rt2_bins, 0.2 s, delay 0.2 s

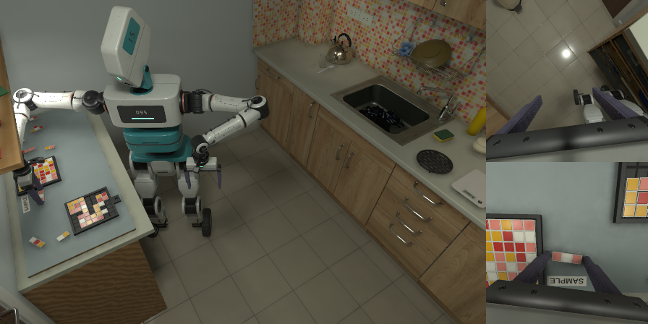R 327 -523 32, 0 0 -100, 92 38 0, 88. L 340 270 106, 0 0 -100, 0 -100 0, 128. Base. Camera 1311 421 1256, -70 2 -72, 2 100 1

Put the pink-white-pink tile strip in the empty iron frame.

0 128 128 131 128 128 128 128 128 128 128 128 128 128 0 128 128 128
